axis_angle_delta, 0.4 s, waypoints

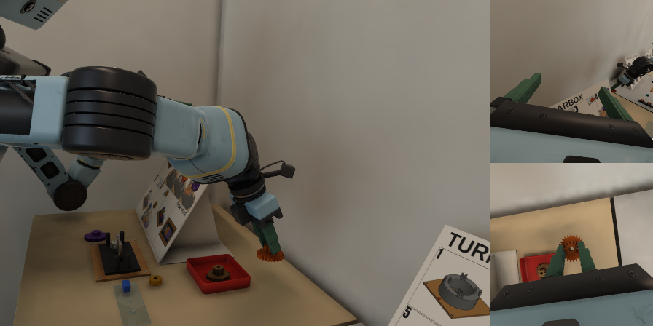R 651 -182 121, 44 9 -90, 21 -98 0, 26. L 515 264 348, 84 -54 -6, -54 -82 -18, 110. Base. Camera 367 -894 428, 29 94 -19, 96 -28 7

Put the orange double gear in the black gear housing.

right position: -13.9 9.2 0.0; rotation: -0.01 0.04 1.00 16.0; gripper: 2.0
left position: 0.0 0.0 0.0; rotation: 0.36 0.52 0.78 0.1
